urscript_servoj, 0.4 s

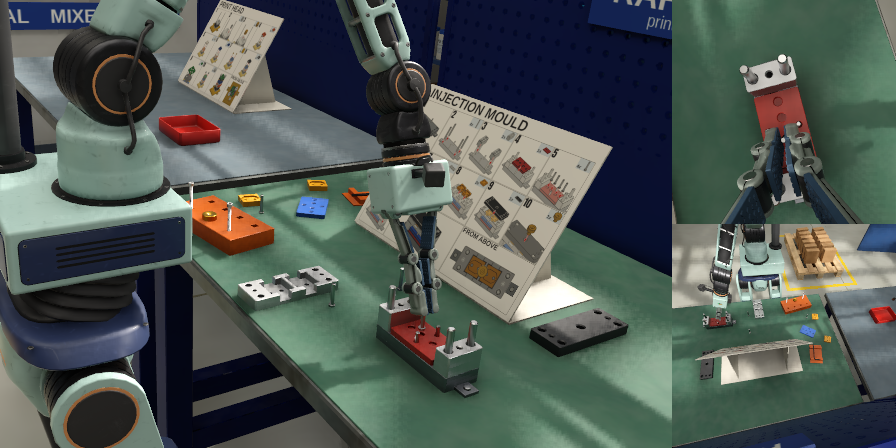R joints -2 31 -31 129 -17 16 82, 363 -261 82, 0 -37 -93, -100 0 0, 5. Torso joints 431. Base. Camera -236 -913 548, 52 76 -39, 84 -54 8
servoj([-0.0413, 0.5375, -0.5453, 2.2488, -0.2971, 0.2746, 1.4318])
rq_move(246)
set_torso([0.431])
set_base([0.000, 0.000, 0.0000])

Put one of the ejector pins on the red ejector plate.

servoj([-0.0374, 0.5433, -0.5409, 2.2504, -0.2949, 0.2649, 1.4305])
rq_move(255)
set_base([0.000, 0.000, -0.0001])
